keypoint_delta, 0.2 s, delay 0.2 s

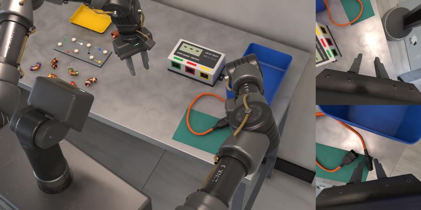R 189 1366 900, 0 100 5, 100 0 5, 33. L -122 1240 1035, 11 98 -18, -87 0 -49, 36. Camera 1400, -4 81 58, 100 5 0

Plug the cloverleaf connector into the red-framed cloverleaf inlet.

R499517501506499498496499497 L500500500
